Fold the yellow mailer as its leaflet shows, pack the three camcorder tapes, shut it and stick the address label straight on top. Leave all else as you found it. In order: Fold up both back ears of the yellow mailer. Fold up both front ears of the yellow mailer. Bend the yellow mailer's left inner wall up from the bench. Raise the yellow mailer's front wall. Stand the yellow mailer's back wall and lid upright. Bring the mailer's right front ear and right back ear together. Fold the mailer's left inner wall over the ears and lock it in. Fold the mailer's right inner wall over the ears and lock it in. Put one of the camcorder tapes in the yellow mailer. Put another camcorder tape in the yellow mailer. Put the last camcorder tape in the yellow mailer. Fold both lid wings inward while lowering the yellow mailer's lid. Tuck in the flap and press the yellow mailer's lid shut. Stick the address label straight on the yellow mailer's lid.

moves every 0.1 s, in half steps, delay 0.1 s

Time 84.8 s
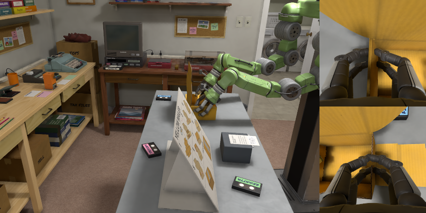C523 R560646627445583489497511599000t519492645i518500641m482505644r482493645e664609660 L551648575437578501500499600006t519510640i518488640m482487641r482516643e665615573

R502516507501500511500 L498524496523502499500i500529485
R500514506500500508500 L499524499515502498500m500527486
Ri500465474r500542468 Lt500486493m500526487
Rt500531479i500465473
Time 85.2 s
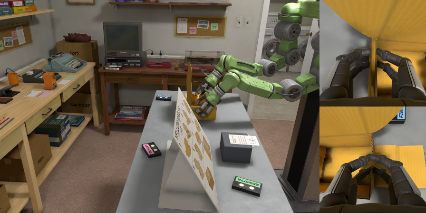C523 R560646627440579489496510599000t519493646i518501642m482505644r482493645e668611661 L551649575436576510501489599006t518512641i518490639m482488640r482516643e666616572

R499514501501500499500
hold
hold
hold
R497502500500500500500 L497502500500500500500
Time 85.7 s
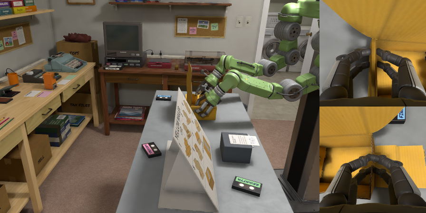C523 R560646627440579489496510599000t519493646i518501642m482505644r482493645e668611661 L551649575436576509501489599006t518512641i518491639m482488640r482516643e666616572

Rt500530479i500466473
Rr500541468
Rt500529479i500467473m500461470
Rt500528479i500468473
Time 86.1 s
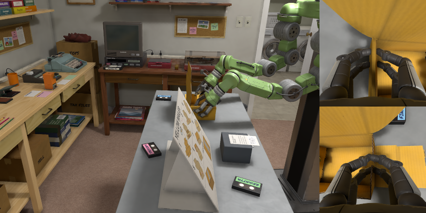C523 R560646627440579489496510599000t519493646i518501642m482505644r482493645e668611661 L550648575435576509501489599006t518513641i518491640m482488640r482516644e667616572

Rt500527480i500470475m500463471r500539469e501490501 L501504501e499486499
R506508503t500521485i500477483m500469479r500533477 L504512501501500496500e499486499
R507512504501500499500t500514491i500486491m500477487r500525485 L506520500503500494500e499494499
R507512504t500507496i500494497m500486493r500516492 L506520500e499504499
